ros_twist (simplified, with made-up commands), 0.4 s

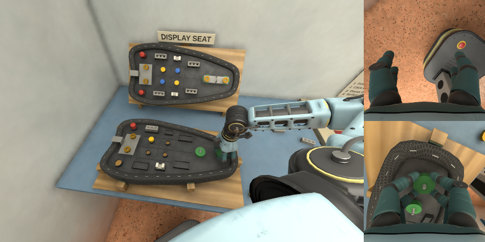R 297 -328 886, 0 0 -100, -96 29 0, 17, tips 20 -16 130, 19 17 130, -19 17 130, -19 -17 130. L 63 318 485, 0 0 -100, 48 -88 0, 112, tips 19 66 131, 19 -66 131, -19 -66 131, -19 66 131. Base. Head -29 50. Camera 118 -38 1452, 56 -31 -77, -48 -88 0

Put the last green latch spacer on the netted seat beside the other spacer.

right_twist: {linear: {x: 0.001, y: -0.001, z: -0.012}, angular: {x: 0.00, y: 0.00, z: 0.00}}
right_gripper: {position: 0.001}
right_thumb: {thumb_x: 0.000, thumb_y: 0.000, thumb_z: 0.000}
right_index: {index_x: 0.000, index_y: 0.000, index_z: 0.000}
right_middle: {middle_x: 0.000, middle_y: 0.000, middle_z: 0.000}
right_ring: {ring_x: 0.000, ring_y: 0.000, ring_z: 0.000}
left_twist: {linear: {x: 0.000, y: 0.000, z: 0.000}, angular: {x: 0.00, y: 0.00, z: 0.00}}
left_gripper: {position: 0.112}
left_thumb: {thumb_x: 0.000, thumb_y: 0.000, thumb_z: 0.000}
left_index: {index_x: 0.000, index_y: 0.000, index_z: 0.000}
left_middle: {middle_x: 0.000, middle_y: 0.000, middle_z: 0.000}
left_ring: {ring_x: 0.000, ring_y: 0.000, ring_z: 0.000}
cmd_vel: {linear: {x: 0.000, y: 0.000}, angular: {z: 0.000}}
head: {pan: 0.00, tilt: 0.00}
